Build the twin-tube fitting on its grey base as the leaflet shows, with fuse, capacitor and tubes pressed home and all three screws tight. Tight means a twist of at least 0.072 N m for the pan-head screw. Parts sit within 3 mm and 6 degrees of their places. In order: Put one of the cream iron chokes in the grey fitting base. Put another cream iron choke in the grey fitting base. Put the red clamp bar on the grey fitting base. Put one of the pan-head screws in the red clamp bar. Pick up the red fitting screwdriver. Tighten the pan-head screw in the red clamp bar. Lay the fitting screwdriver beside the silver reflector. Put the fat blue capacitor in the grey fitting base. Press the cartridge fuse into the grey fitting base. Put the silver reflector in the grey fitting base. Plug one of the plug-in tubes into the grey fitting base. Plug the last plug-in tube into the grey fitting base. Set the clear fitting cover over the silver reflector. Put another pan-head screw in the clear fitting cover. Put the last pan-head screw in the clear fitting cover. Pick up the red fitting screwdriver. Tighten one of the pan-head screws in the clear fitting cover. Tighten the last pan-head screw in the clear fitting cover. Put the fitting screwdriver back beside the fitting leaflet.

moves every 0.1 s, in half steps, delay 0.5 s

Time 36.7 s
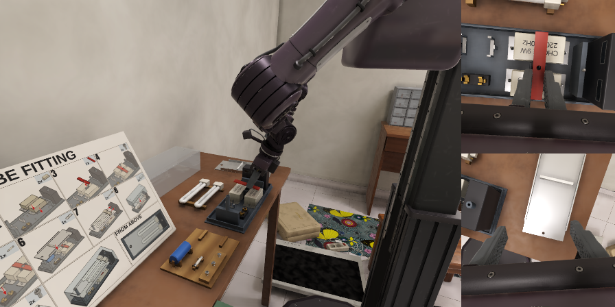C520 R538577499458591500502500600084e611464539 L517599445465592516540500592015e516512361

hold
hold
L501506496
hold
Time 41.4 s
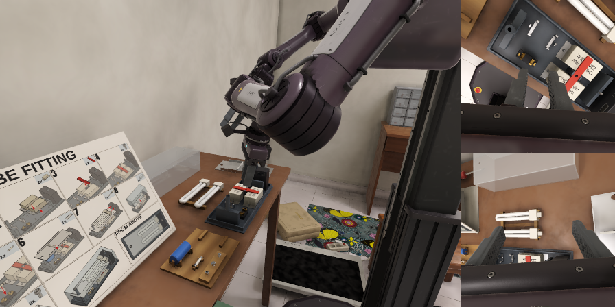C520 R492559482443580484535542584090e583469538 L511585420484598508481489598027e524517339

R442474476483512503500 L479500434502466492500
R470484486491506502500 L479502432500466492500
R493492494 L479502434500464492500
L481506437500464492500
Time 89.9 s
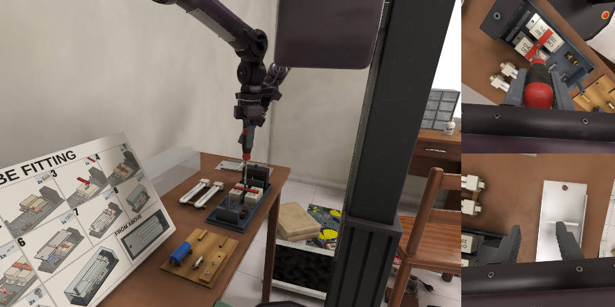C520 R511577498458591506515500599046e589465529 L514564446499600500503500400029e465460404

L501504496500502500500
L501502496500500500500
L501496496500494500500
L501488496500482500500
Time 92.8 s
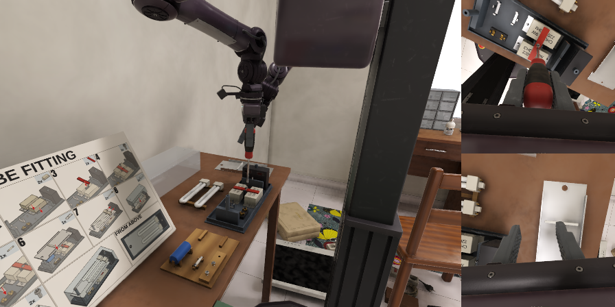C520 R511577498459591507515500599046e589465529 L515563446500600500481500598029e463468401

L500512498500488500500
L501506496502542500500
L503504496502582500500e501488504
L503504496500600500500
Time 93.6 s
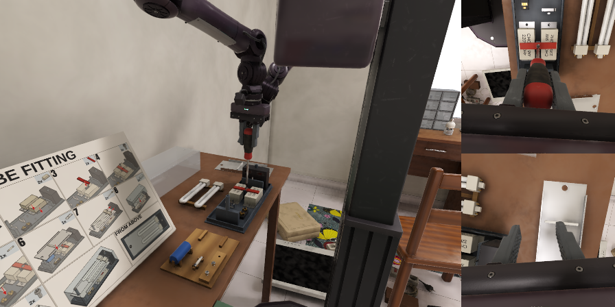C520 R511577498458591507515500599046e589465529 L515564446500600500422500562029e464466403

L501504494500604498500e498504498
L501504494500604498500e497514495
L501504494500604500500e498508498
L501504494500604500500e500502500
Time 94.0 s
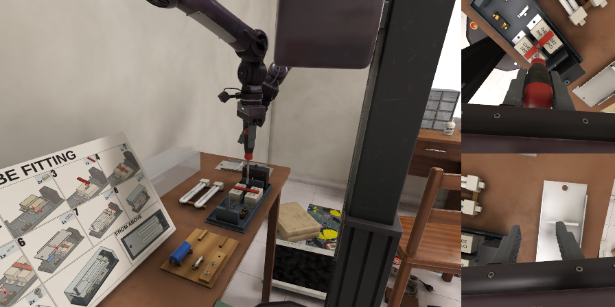C520 R511577498458591507515500599046e589465529 L515564446500600500488500599029e465461405

L501504496500604500500e500500500
L499504496500604500500e500500500
L499504496500602500500e500498500
L499504496500602500500e498502498
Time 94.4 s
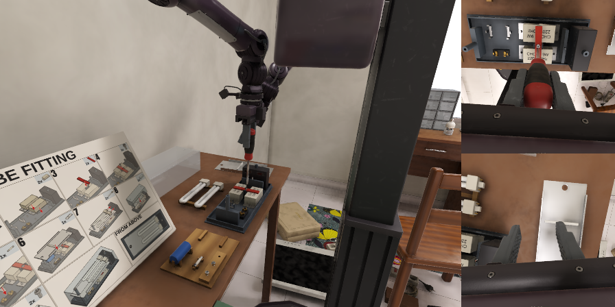C520 R511577498458591507515500599046e589465529 L515564446500600500561500579029e465461404

L498504498500604500500e500500500
L498504498500604500500e498506498
L498504498500604500500e500500500
L498504498500604500500e502506500
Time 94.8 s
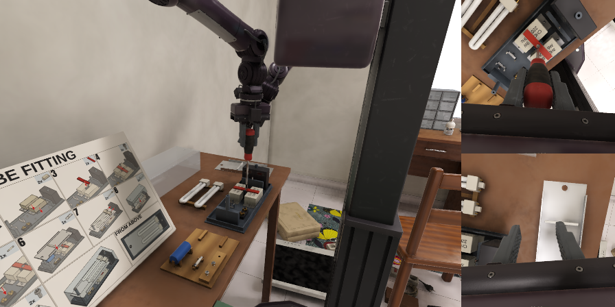C520 R511577498458591506515500599046e589465529 L515564446499600500599501513029e465461404

L500504498500604500500
L500504498500604500500e500500500
L500504498500604500500e498512498
L500504498500604500500
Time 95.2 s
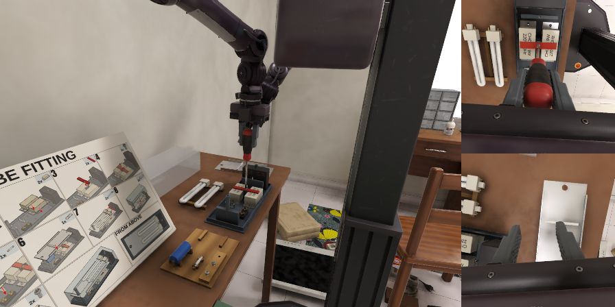C520 R511577498458591507515500599046e589465529 L514564446499600500580500439029e465460404

L500504498500596500500e506480509
L500504498500560500500
L500504498500522502500
hold
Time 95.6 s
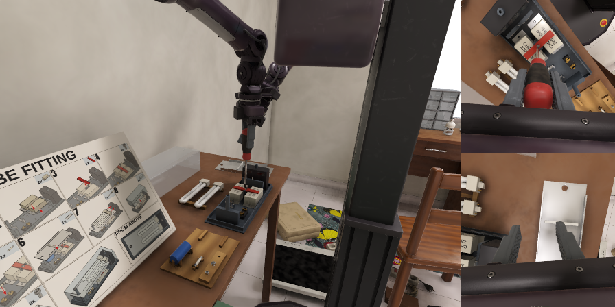C520 R511577498459591507515500599046e589465529 L514564446500600500514500401029e465461404

hold
L499496496502494500500
L499488496502482500500
L501488496500450500500
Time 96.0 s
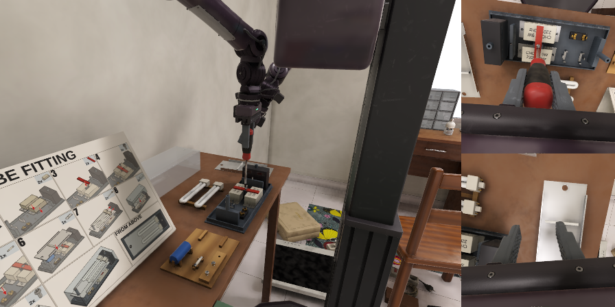C520 R511577498458591507515500599046e589465529 L514564446500600500461500408029e466457405

L503494496500418500500
L503500495500402500500
L503500496500400500500
L501498496500400500500
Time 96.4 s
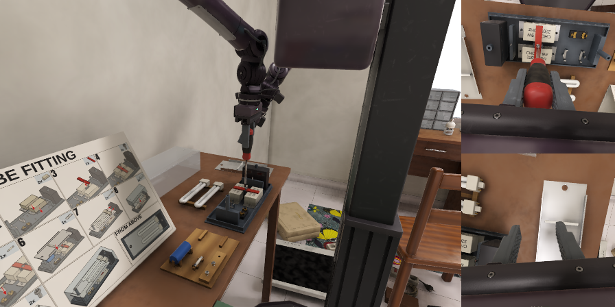C520 R511577498458591507515500599046e589465529 L514564446499600500463500407029e465457405

L501498496502400500500
L501500494502398500500e499510496
L503500496500398500500
L505498497500400500500e505500505
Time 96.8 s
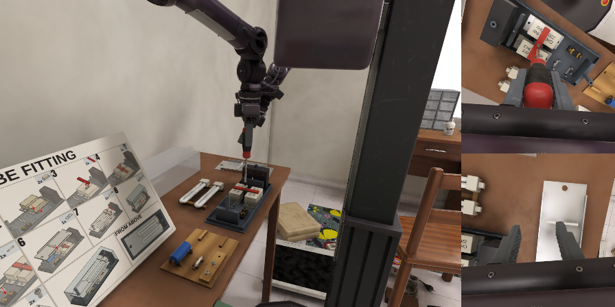C520 R511577498458591507515500599046e589465529 L514563446499600500515500401029e464462403

L505498497500400500500e502500502
L503498496500400500500e502498502
L502500498500400500500e502500502
L502500498500400500500e503494505
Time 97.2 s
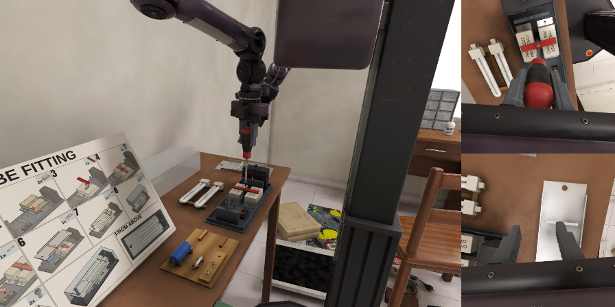C520 R511577498458591507515500599046e589465529 L514563446500600500580500440029e463467401

L502498498500398500500e502498502
L502498498500398500500e500510498
L502498498500400500500e504504503
L502498498500400502500
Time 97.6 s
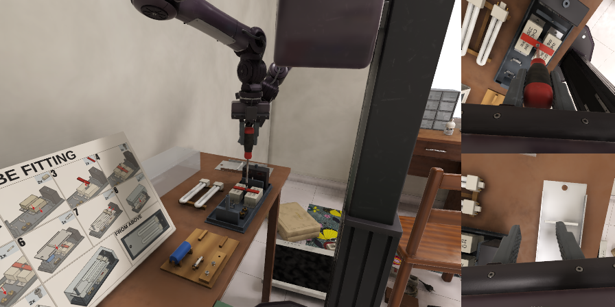C520 R511577498458591506515500599046e589465529 L515563446500600500598500522029e463468401

L502500498500400502500e500496502
L500500498500400500500e502498502
L500498500500400500500e500492502
L500498498502398500500e500500500
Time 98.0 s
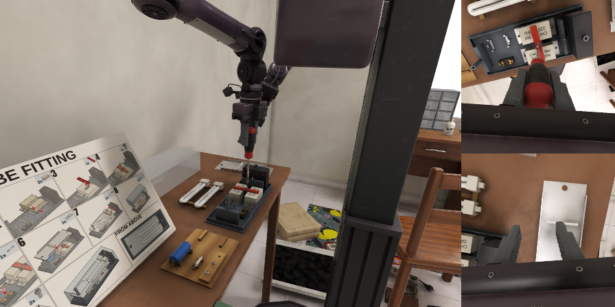C520 R511577498458591507515500599046e589465529 L515563446501600500554500584029e463468401

L500498498502400500500e500500500
L500498498500400500500e500502500
L500500498500406500500e500502500
L500506498500442500500
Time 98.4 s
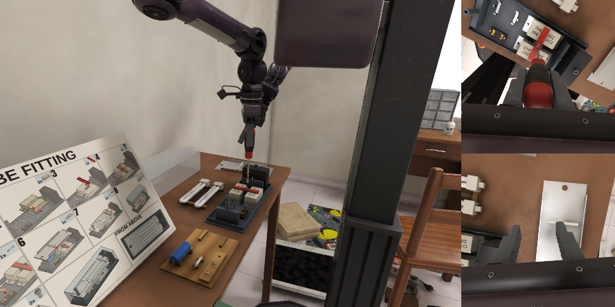C520 R511577498458591507515500599046e589465529 L515563446500600500480500598029e463468401

L501512496500488500500
L501508496500540500500e503486507
L501504496500582500500e504470511
L503504496500600500500
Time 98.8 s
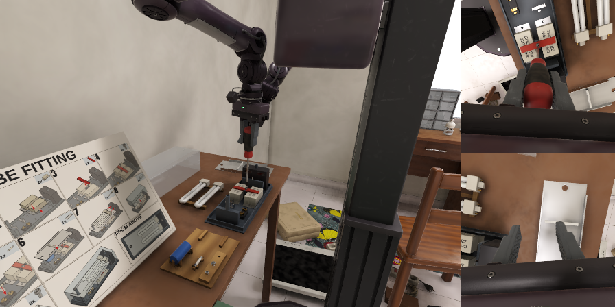C520 R511577498458591507515500599046e589465529 L515563447500600500417499556029e463468401

L503504496500604500500
L503504496500606500500e505488507
L501504494502604500500
L501504494502604500500e500500500
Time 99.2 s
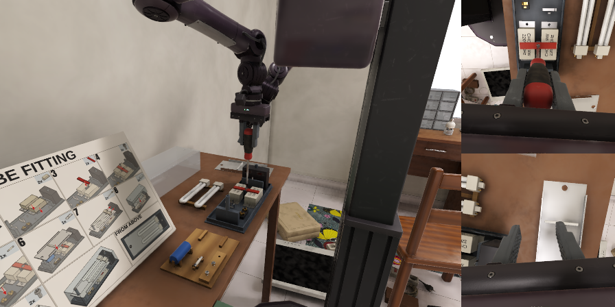C520 R511577498458591507515500599046e589465529 L515564447500600500416500554029e464468402

L501504496500604500500
L501504496500604500500e500502500
L501504496500604500500e498508498
L501504496500606500500e498508498
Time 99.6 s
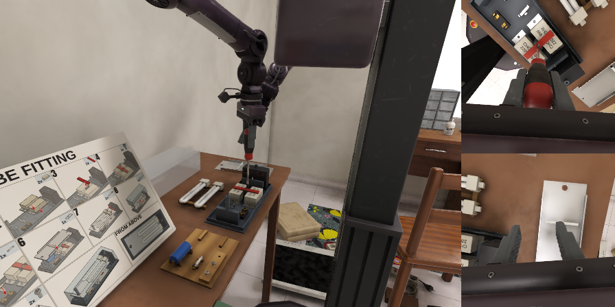C520 R511577498458591507515500599046e588465529 L515564446500600500477500597029e465462404

L499504496500606500500e500498500
L499504496500604498500e498502498
L499504496500604500500e500500500
L499504496500604500500e500502500
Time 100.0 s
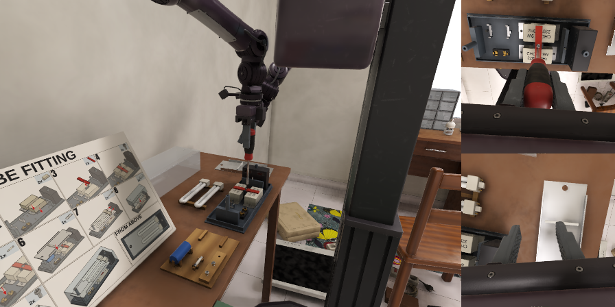C520 R511577498458591507515500599046e589465529 L515564446500600500552500585029e465461404

L499504496500604500500e500498500
L498504498500604500500e500500500
L500504498500604500500e498506498
L500504498500604500500e498506498
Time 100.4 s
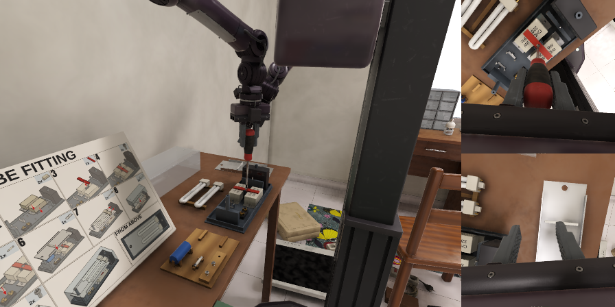C520 R511577498458591507515500599046e588465529 L515565446500600499599500513029e465461404

L498504498500604500500e500498500
L500504498500606500500e498510498
L500504498500606500500
L500504500500604500500
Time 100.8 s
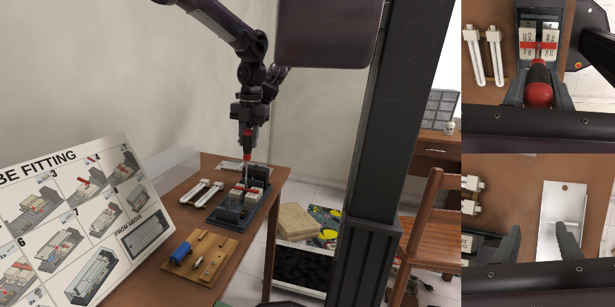C520 R511577498458591507515500599046e589465529 L514565446499600500579500439029e465461404

L500504498500596500500
L502504498500560500500e510488510
L500504498500522500500
hold
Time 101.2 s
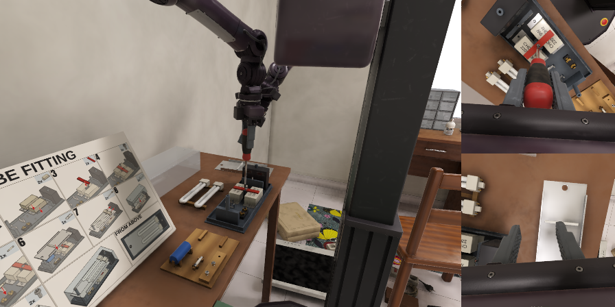C520 R511577498459591507515500599046e588465529 L514565446499600500522500402029e465461404

L501504496
L501502496
L501496496500494500500
L501488496500482500500
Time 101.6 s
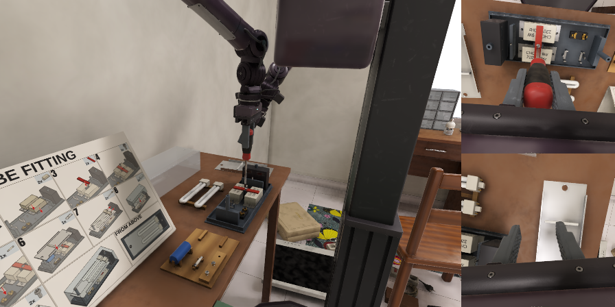C520 R511577498458591507515500599046e589465529 L514565446499600500458500409029e466456406

L503488496500450500500
L501494496500416500500
L501498496500402500500
L501500494500400500500
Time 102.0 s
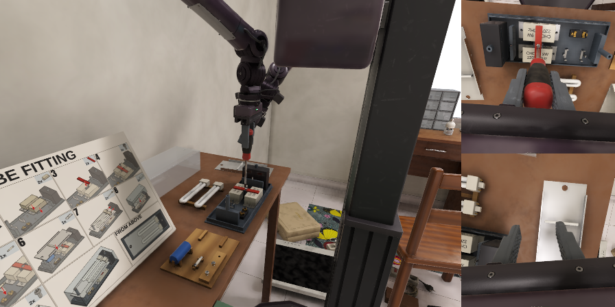C520 R511577498458591507515500599046e589465529 L514565446500600500458500409029e466456406

L503500496502400502500
L503500496500400500500
L503498496500400500500e497520493
L503498496500400500500e502506500
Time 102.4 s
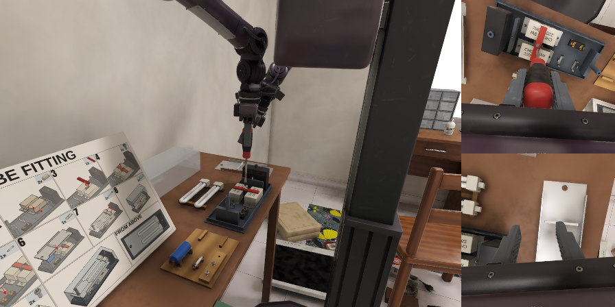C520 R511577498458591507515500599046e589465529 L514563446500600500504500400029e464461403

L503498496502400500500e502506500
L503500496502398500500e500500500
L503500496500398500500
L502498498500400500500e505500505
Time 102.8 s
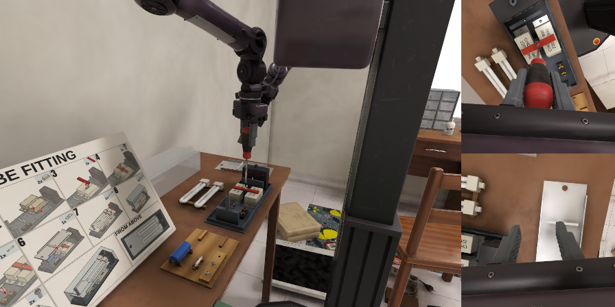C520 R511577498458591507515500599046e589465529 L514563446500600499573500431029e463467401

L502498498500400500500e503496505
L504498499500400500500e503496505
L503500496500400500500e500502500
L502500498500400500500e502500502
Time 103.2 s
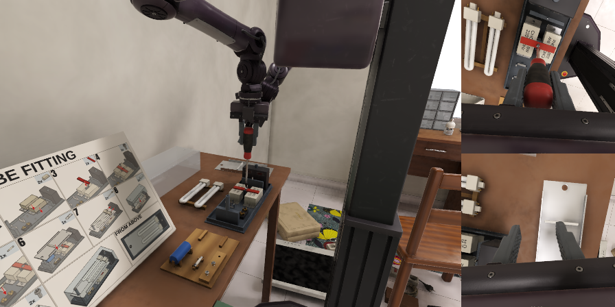C520 R511577498458591507515500599046e589465529 L514563446500600500600500502029e463469401

L502498498500398500500e502500502
L500498498500398500500e502498502
L500498498500400500500e500500500
L500498498500400500500e502506500
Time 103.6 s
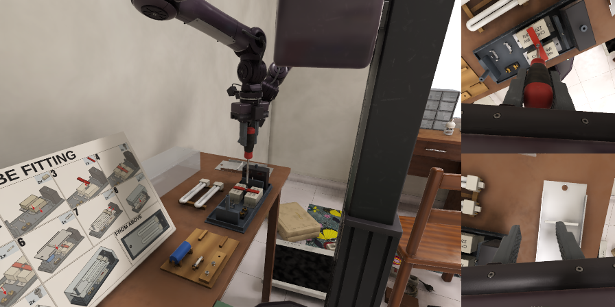C520 R511577498458591507515500599046e589465529 L515563446500600500570500571029e463468401

L500498500500398500500e502498502
L500500500500400500500
L500500498500400500500e502498502
L501500496500406500500
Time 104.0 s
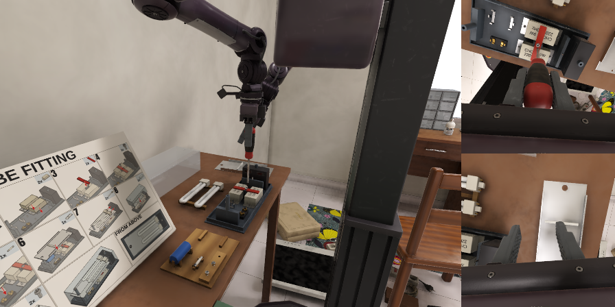C520 R511577498458591507515500599046e589465529 L515563446500600500500500600029e463468401

L500504498500442500500
L501512496500488500500
L501508496502542500500e504482509
L503504496502586500500e505470513
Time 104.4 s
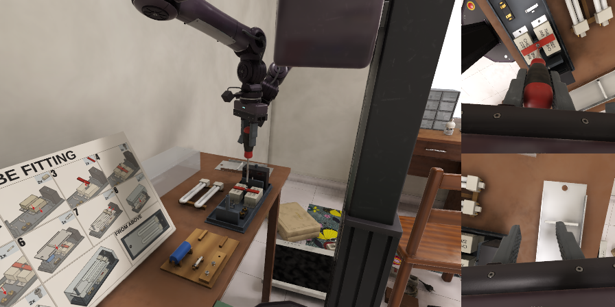C520 R511577498458591507515500599046e589465529 L515563447500600500430500572029e463468401

L502504498500604500500e504482509
L503504496500606500500
L503504496500606500500
L503504495502608500500e505482507
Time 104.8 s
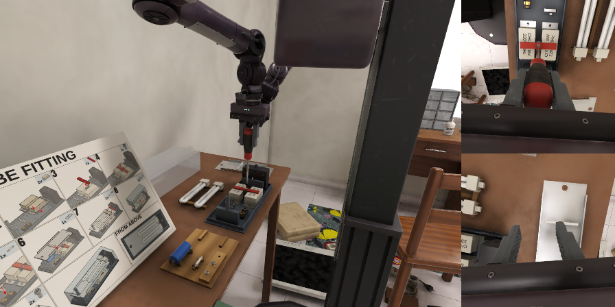C520 R511577498458591507515500599046e589465529 L515565446500600500413500549029e463468401

L503504495502608500500e502494502
L501504496500608500500e500502500
L501504496500608498500e500498500
L501504494500608498500e498504498
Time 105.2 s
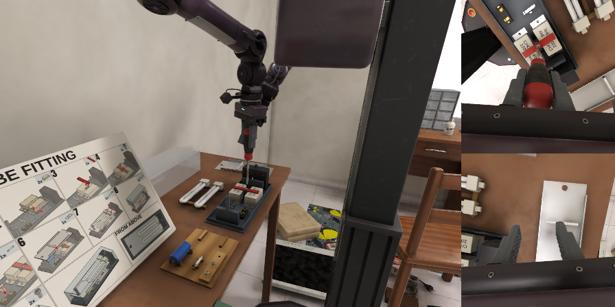C520 R511577498458591507515500599046e589465529 L515565446500600500461500592029e464464403

L501504494500608500500
L501504496500608500500e500500500
L501504496500608500500e498508498
L499504496500606500500e498508498
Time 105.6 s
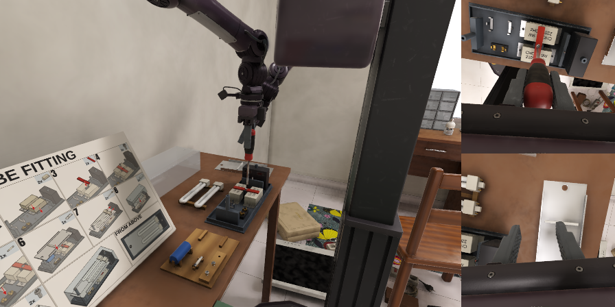C520 R511577498458591507515500599046e588465529 L515565446500600500550501587029e465461404

L499504496500606498500e498500498
L499504496500608498500e502504500
L498504498500608500500e502510500
L500504498500606500500e500502500
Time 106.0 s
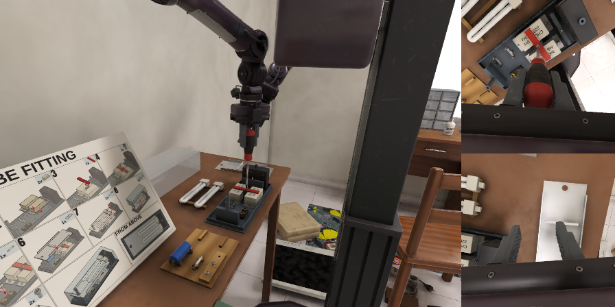C520 R511577498458591507515500599046e589465529 L515565446499600500594501533029e465461404

L498504498500608500500e505496505
L500504498500608500500e498508498
L500504498500608500500
L500504498500600500500e507484508
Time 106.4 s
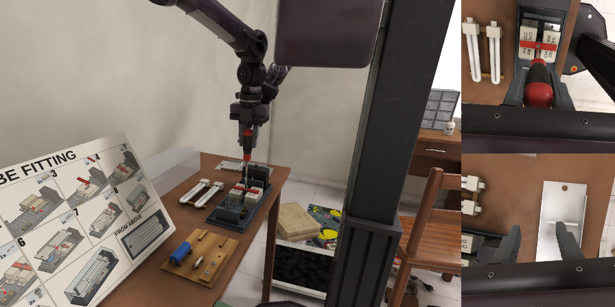C520 R511577498458591507515500599046e588465529 L514565446499600500589501455029e465461404

L500504498500562500500
hold
L501504496500506500500
hold
